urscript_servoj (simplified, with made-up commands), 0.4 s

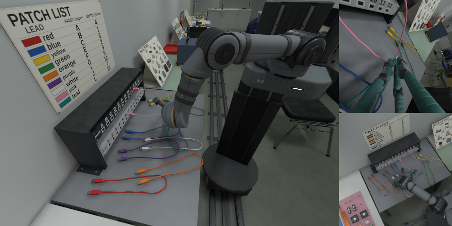R joints -13 56 77 87 127 -71 90, 304 -385 75, -65 -52 -55, -42 -36 83, 16. Torso joints 823. Base. Camera 843 -49 576, -66 -41 -63, -52 86 -1
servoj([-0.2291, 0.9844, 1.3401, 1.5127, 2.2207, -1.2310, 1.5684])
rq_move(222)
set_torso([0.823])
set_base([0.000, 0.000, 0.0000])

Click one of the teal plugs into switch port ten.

servoj([-0.4137, 1.2426, 1.2721, 1.7221, 1.7295, -1.1082, 1.6729])
rq_move(255)
set_torso([0.826])
set_base([0.000, 0.000, 0.0002])
